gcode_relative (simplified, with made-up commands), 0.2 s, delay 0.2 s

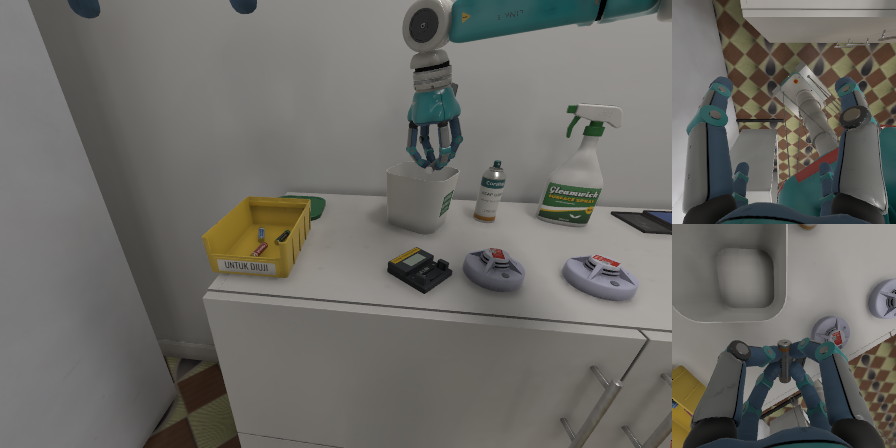R 457 -523 179, -7 -18 -98, -86 50 -3, 14, tips 0 -12 119, 15 0 121, 0 15 121, -13 0 120. L 348 -67 359, 0 0 -100, 0 -100 0, 126, tips 0 73 123, 73 0 123, 0 -73 123, -73 0 123. Camera 149 -56 312, 71 -55 -44, -61 -79 0

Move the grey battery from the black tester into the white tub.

T1 G91 G1 X28.2 Y-31.3 Z-5.9 A1.2 B-2.0 C0.9 S0.0
